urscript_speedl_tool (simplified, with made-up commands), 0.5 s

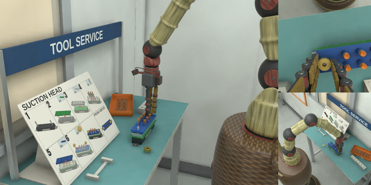R 61 519 1220, 0 100 -1, -44 -1 -90, 25. Base. Camera 605, 1 34 94, 100 -3 0

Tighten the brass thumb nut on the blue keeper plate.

speedl(in_tool([0.000, 0.000, 0.000, 0.01, 0.00, 0.01]), a=5)
rq_move(187)
set_base([0.000, 0.000, 0.000])
